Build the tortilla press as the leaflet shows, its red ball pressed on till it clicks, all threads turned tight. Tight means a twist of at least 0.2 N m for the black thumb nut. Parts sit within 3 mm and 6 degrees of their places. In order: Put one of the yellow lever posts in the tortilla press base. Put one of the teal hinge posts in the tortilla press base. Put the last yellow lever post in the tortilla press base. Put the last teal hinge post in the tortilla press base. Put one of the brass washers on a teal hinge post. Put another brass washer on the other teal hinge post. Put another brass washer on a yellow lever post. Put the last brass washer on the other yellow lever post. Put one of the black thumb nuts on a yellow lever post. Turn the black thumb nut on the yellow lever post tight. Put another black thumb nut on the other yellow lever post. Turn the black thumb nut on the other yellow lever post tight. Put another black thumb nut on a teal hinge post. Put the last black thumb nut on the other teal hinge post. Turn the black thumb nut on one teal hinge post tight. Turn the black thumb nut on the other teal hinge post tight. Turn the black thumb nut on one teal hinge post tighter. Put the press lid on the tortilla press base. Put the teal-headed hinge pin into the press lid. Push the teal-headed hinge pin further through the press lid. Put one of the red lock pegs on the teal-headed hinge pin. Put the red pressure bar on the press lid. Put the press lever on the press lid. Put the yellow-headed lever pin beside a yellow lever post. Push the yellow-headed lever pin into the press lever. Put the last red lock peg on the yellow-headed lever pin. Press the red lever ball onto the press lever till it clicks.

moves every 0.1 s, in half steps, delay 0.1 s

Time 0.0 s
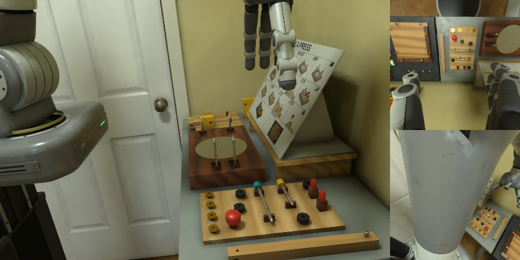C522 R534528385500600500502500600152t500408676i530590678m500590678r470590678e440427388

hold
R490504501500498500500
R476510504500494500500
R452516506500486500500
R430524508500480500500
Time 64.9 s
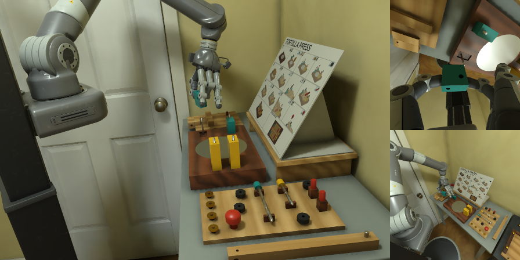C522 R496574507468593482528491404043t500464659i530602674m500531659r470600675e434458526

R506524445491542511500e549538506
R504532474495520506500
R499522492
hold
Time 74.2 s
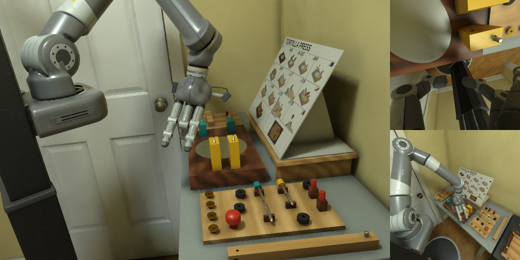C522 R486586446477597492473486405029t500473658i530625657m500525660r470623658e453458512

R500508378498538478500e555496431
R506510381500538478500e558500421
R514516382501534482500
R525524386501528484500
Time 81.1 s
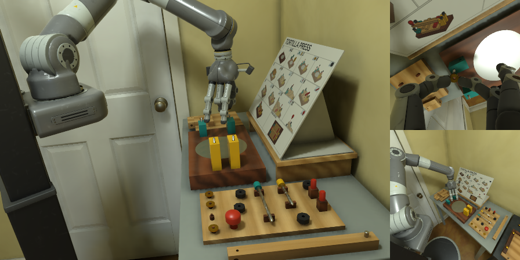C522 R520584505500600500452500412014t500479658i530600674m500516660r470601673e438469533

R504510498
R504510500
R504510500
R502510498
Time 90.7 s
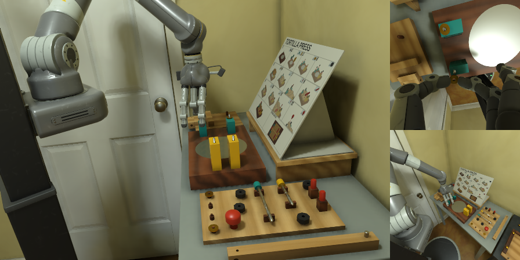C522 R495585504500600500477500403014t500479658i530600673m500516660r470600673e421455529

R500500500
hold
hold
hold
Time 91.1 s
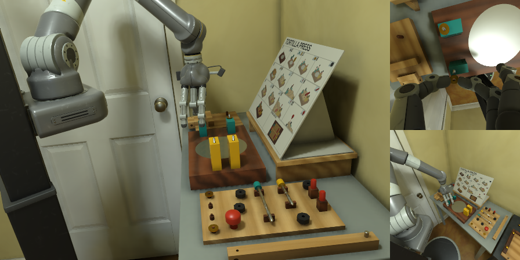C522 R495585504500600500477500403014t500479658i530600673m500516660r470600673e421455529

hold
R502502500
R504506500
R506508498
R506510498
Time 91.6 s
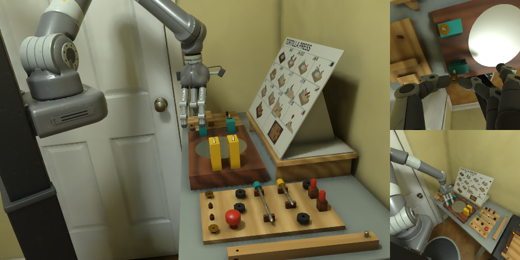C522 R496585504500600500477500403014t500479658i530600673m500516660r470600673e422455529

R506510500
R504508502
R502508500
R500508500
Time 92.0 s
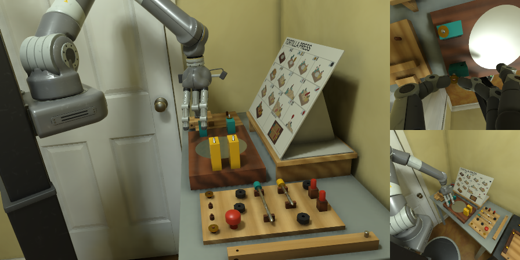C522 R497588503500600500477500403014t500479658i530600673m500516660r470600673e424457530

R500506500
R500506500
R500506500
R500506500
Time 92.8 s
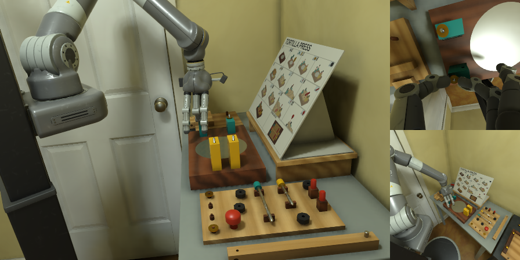C522 R497591503500600500477500403014t500479658i530600673m500516660r470600673e426459531

R500508498
hold
R500500500
hold
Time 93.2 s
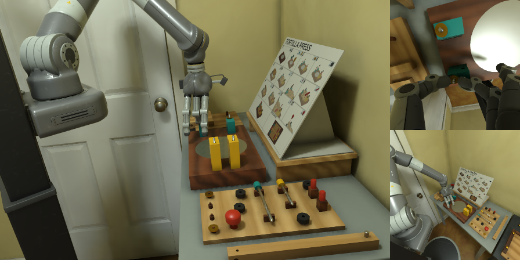C522 R497592503500600500477500403014t500479658i530600673m500516660r470600673e427459531

hold
Rt500502499m500496498
R500498500t500501500m500498499
Rt500499500m500501500
R500494500t500498500m500502500
R500480496t500496500m500504500
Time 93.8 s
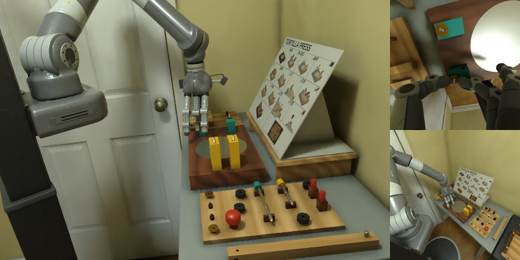C522 R497592503500600500477500403014t500478658i530600673m500516660r470600673e426459531

R499466488t500493500i500507496m500508500r500507496
R492464454500502500500t500496500i500513492r500515491
R487470421500506500500i500515491r500518489
R483480395500508500500i500513492r500516489e523472462
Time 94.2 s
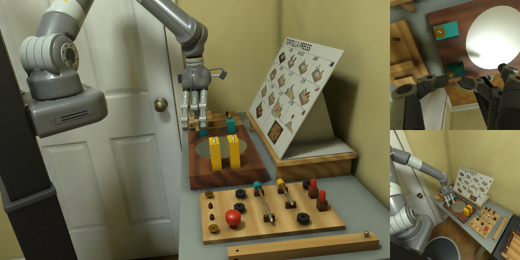C522 R496585497501600500476500403027t500473658i530608669m500523660r470610668e425453525

R482488383500506502500i500510494m500501500r500510492e535476459
R480492379500506502500i500509493r500506495
R482492379498508500500i500506495r500504497
R484494377498508500500i500504496
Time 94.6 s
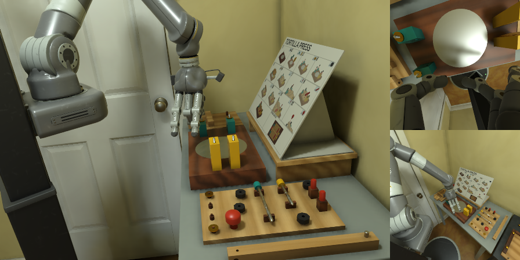C522 R492582474500600501471501404028t500473658i530620661m500524660r470622659e432448517

R488498379498508500500r500501499
R496502378498508500500
R500506378498508500500
R504510377500508500500r500503497
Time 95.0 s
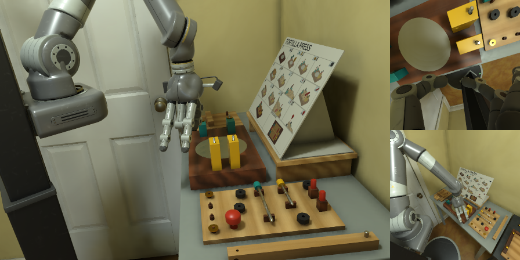C522 R489582444500600500465501406028t500473658i530624657m500525660r470622659e448446500

R508512379500508500500
R514516380498508500500
R518520382498508500500
R522522382498508500500r500504496
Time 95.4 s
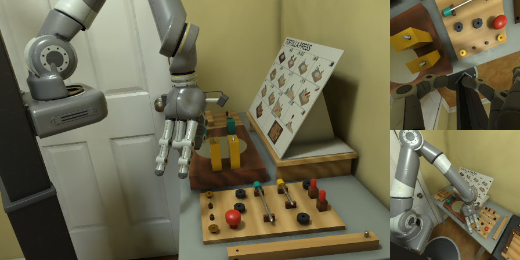C522 R491585417500600501460501409028t500473658i530624657m500525660r470622659e465452483

R524524382498508498500e566548424
R524526382498506498500
R521528390498506498500
R517542416500506498500
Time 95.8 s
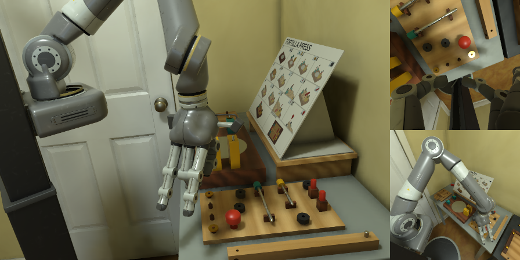C522 R496590394500600501455500411028t500473658i530624657m500525660r470622659e476461469

R512554449
R506552477498502498500
R504542496
R500522502
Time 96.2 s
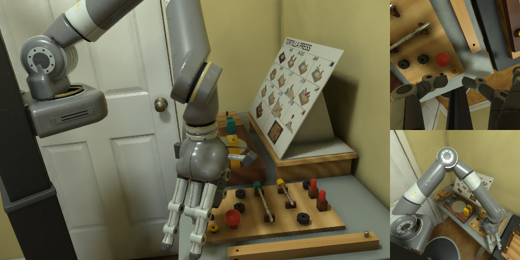C522 R498601380500600501453501412028t500473658i530624657m500525660r470622660e483471456

hold
R500498502
hold
hold
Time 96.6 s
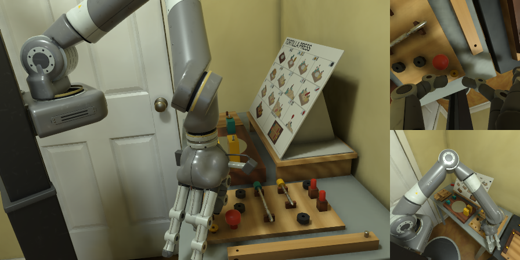C522 R498604381501600500452501412028t500473658i530624657m500525660r470622660e484472456

hold
hold
R500512502t500505500m500495500r500503497
R502526502500500502500
R502532500m500495500
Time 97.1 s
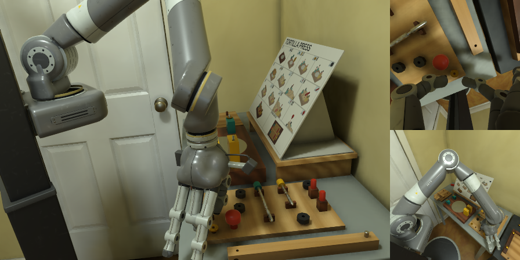C522 R499605381501600500452501412027t500474658i530624657m500524660r470622660e484473456

R500528500t500504500m500495500
R500516500m500495500
Rt500503500m500495500
Rt500504500m500495500
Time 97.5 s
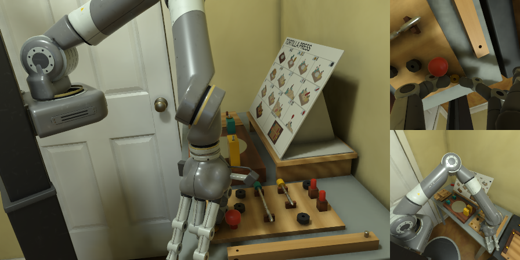C522 R499611381500600500452500412015t500479658i530624657m500517660r470621660e486477454

Rt500500499i500500501m500498499r500503497
Rt500502498i500496504m500496497r500500499
Ri500493506m500496497r500496503
Rt500503499i500493506m500495498r500495504
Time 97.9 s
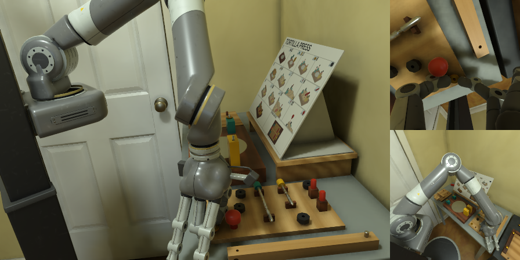C522 R499610381500600500452500412013t500479658i530623659m500516660r470619662e486477454

Rt500503499i500492506r500496503
Ri500492506r500498501
Ri500492506r500499500
Ri500492505r500501499
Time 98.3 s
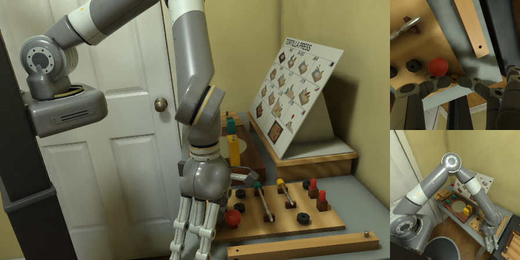C522 R499610381500600500452500412013t500480658i530615665m500516660r470610669e486477454

Ri500493505
R500498502
R500482502i500495503
R503462510i500499500
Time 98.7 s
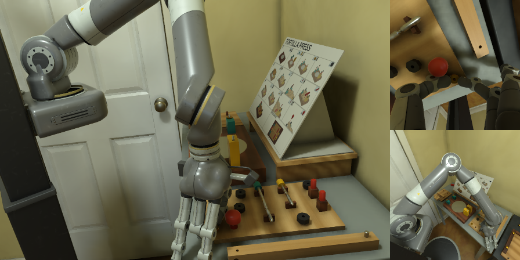C522 R499610381500600500452500412012t500480658i530606671m500516660r470606671e486476455

R511448535
R520442567i500499500m500494497
R527438588i500496502e469460589
R532438600
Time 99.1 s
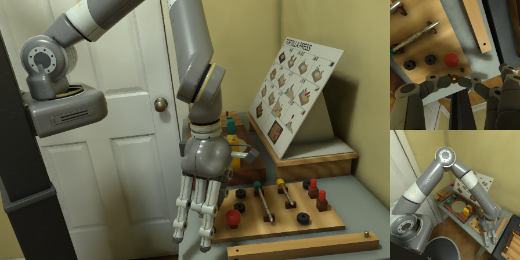C522 R502598391500600500452500412012t500480658i530604672m500516660r470606671e480467469

R533440604
R533440604
R533440604
R533442604
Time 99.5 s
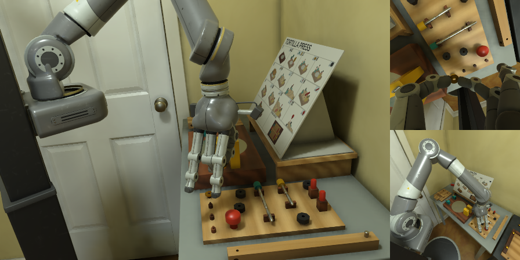C522 R508586411500600500452500412012t500480658i530601673m500516660r470606671e472460484

R532446598
R527454584
R519482555500498500500
R510512527
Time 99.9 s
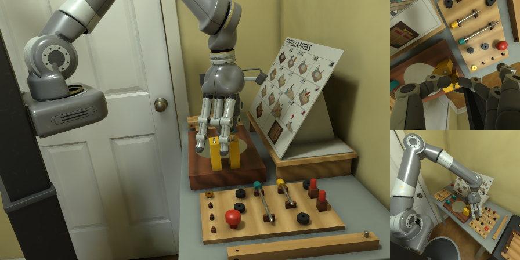C522 R515574432500600500452500412012t500480658i530601673m500516660r470606671e461455498

R505516508
hold
R498500500502500500500
hold
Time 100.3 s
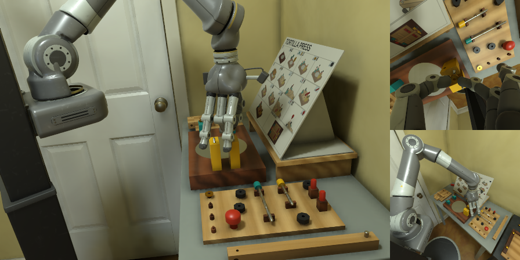C522 R517576435500600500453500412012t500480658i530601673m500516660r470606671e461456500

hold
hold
hold
R502502500
R504506498
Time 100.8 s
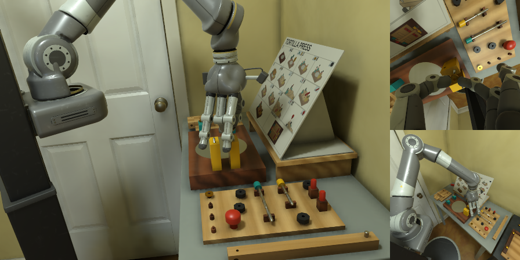C522 R517576436500600500453500412012t500480658i530601673m500516660r470606671e461456499

R506508498
R506508498
R506510498
R504510498
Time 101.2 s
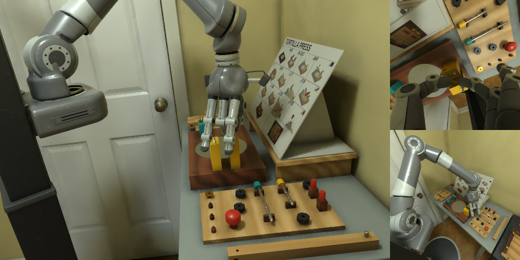C522 R518578435500600500453500412012t500480658i530601673m500516660r470606671e462457499

R500508500
R500506500
R500506500
R500508500
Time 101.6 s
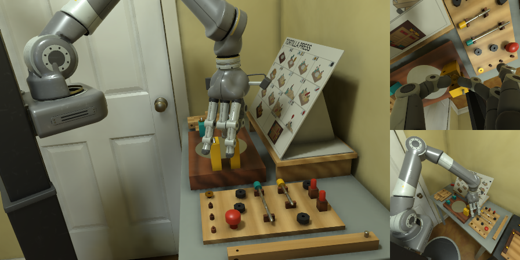C522 R518580435500600500453500412012t500480658i530601673m500516660r470606671e464459499

R500508500
R500506500
R500506500
R500506500
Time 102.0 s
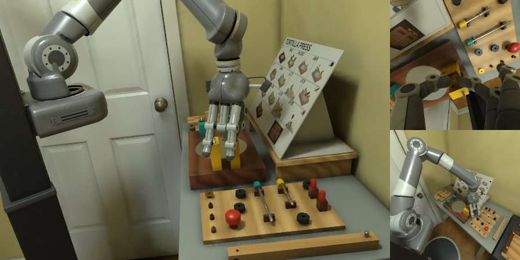C522 R518582435500600500453500412012t500480658i530601673m500516660r470606671e465459499

R500508500
R500508500
R500508500
hold
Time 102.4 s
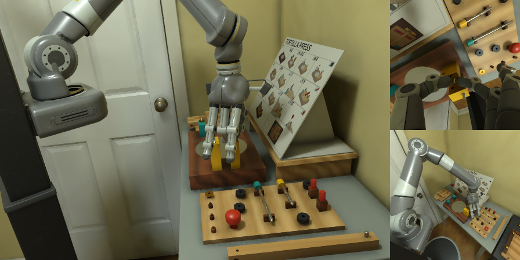C522 R518583435500600500453500412012t500480658i530601673m500516660r470606671e465460499

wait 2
Rt500501499m500496498r500503498
R500498500t500501500m500499500r500501500
Rt500499500m500501500
R500494500t500497500m500503500
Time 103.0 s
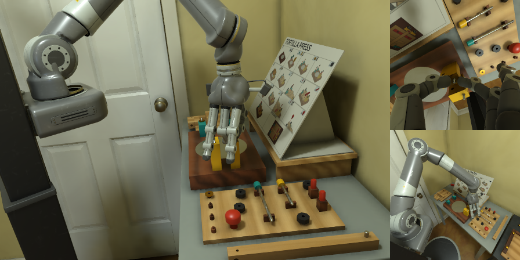C522 R518583435500600500453500412012t500480658i530601673m500515660r470606672e465460499

R498480498500502500500t500495500m500505500r500499500
R489464491500508500500t500493500i500507496m500509500r500505497
R465466463500526500500t500495500i500515491r500512492e488488499
R441482437500544500500i500516490r500514490
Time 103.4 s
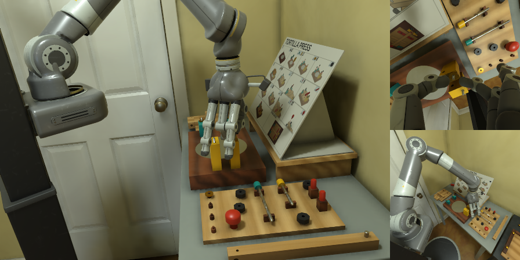C522 R516578433500600500448500414024t500475658i530604672m500522660r470609670e463457499

R430518426500552500500i500515489r500511491
R432552425500554500500i500510492r500509493
R447574442500542502500i500507494r500505496
R465578465500526502500i500504496r500504496
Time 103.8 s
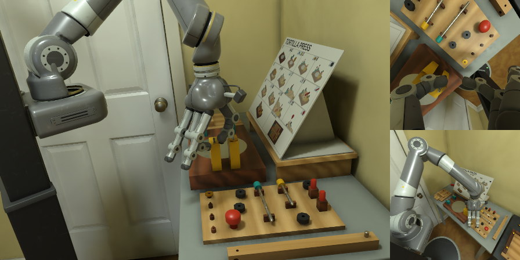C522 R503582419501600500422501437029t500473658i530620661m500525660r470620661e467460495

R481572484498512500500
R494564495498504500500r500502498
R498554500i500501499
R500542500
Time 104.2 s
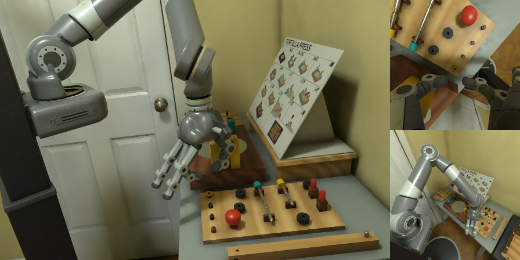C522 R498598414500600501415500448029t500472658i530624657m500525660r470624658e477470490

R500522500500500498500
R500506500
R500500500
hold
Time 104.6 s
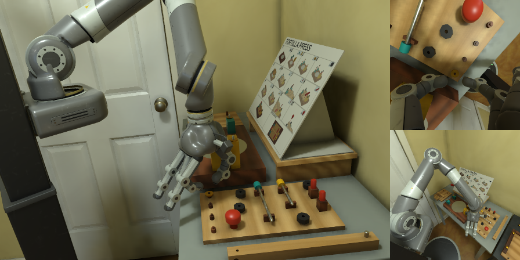C522 R498604414500600501415500448029t500472658i530624657m500525660r470625657e479473489

hold
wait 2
R500512500t500505500m500495500
R500524500
R500528500m500495500
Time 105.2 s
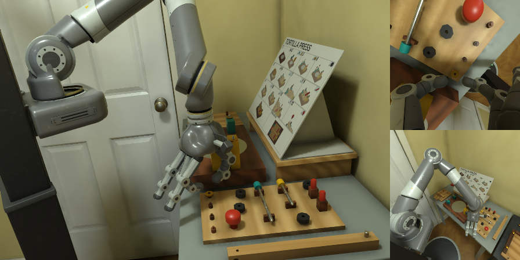C522 R498606414500600500415500448026t500474658i530624657m500523660r470625657e480475488

R500526500t500504500m500495500
R498516500m500495500
Rt500503500m500495500
Rt500504500m500495500
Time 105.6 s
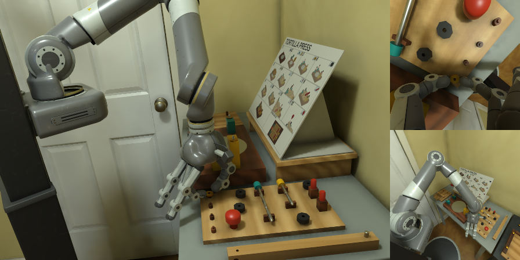C522 R498611414500600500415500448015t500478658i530624657m500517660r470625657e482477488

Rt500499499m500499499
Rt500501499i500498502m500497498r500498502
Rt500501498i500494505m500495497r500493506
Ri500493506
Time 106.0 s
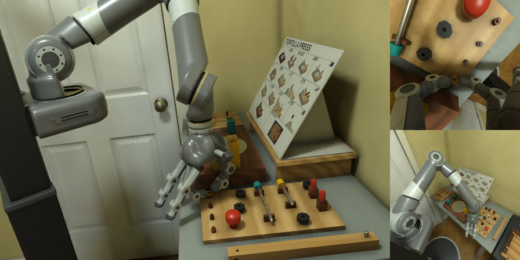C522 R498610414500600500415500448013t500479658i530624658m500516660r470624658e482477488

Rt500503499i500492506m500495498r500492506
Ri500492506r500492506
Ri500492506r500492506
Ri500492505r500492505
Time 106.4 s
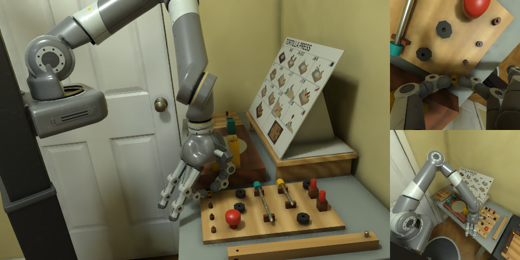C522 R498610414500600500415500448013t500479658i530614665m500515660r470614665e482477488

Ri500492505r500492505
R502498500i500492505r500493504
R500484500i500493504r500493504
R500466502
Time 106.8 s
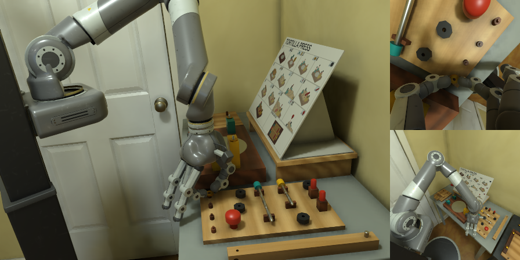C522 R498610414500600500415500448013t500480658i530606670m500516660r470606671e482477488

R500442504e475468518
R502424506500498500500
R503412516500494500500i500498501m500494497r500498501
R506406530500488502500
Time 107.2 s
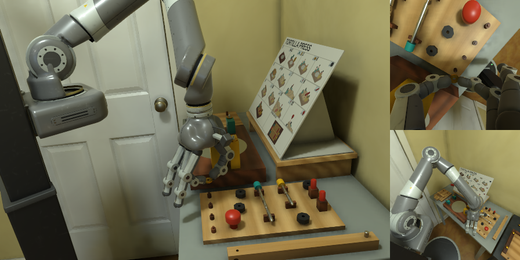C522 R498598415501600500415501447012t500480658i530601673m500515660r470601673e476470491

R512406549500482502500
R515414563500478502500
R518434571500474502500
R518460571500474502500
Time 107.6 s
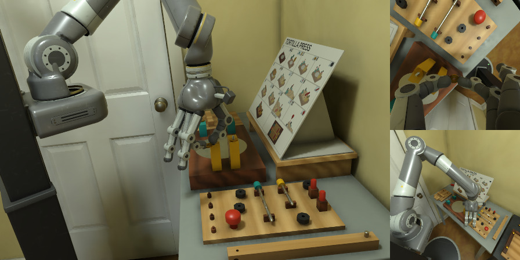C522 R501576427500600500424500435012t500480658i530600674m500515660r470600674e458455501

R514492549500482500500
R508518521500492500500
R502518506
R500506502502498500500
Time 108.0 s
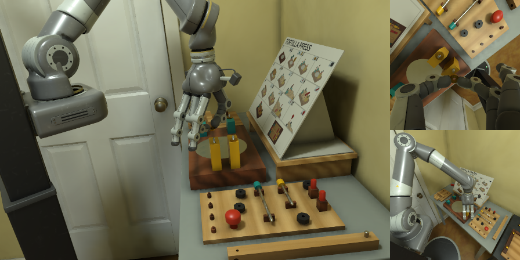C522 R503576436500600499431500427012t500480658i530600674m500515660r470600674e455454505

hold
hold
hold
hold
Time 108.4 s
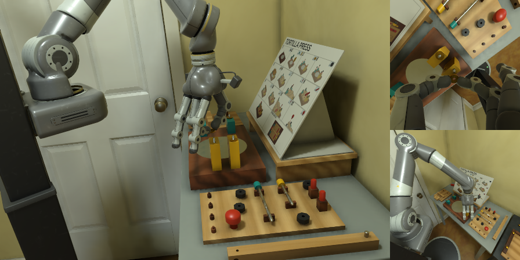C522 R503576436500600500432500427012t500480658i530600674m500515660r470600674e455454504

hold
R500502500
R502504498
R504508496
R506510496
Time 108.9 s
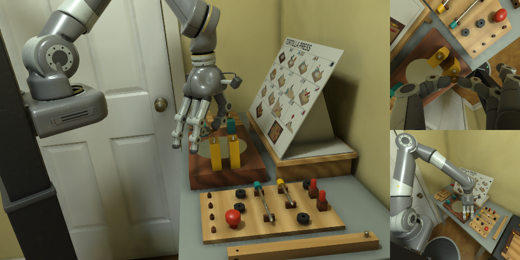C522 R503576436500600500432500427012t500480658i530600674m500515660r470600674e456454504

R506510498
R504510498
R502508498
R500508500
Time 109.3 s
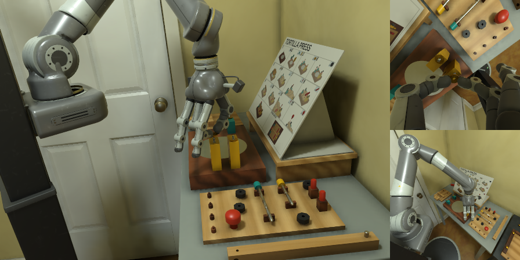C522 R505579435500600500432500427012t500480658i530600674m500515660r470600674e458456503

R500508500
R500506500
R500506500
R500506500
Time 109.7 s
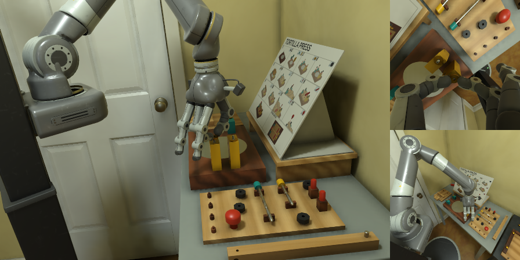C522 R505580435500600500432500427012t500480658i530600674m500515660r470600674e459457503

R500506500
R500508500
R500508500
R500508500
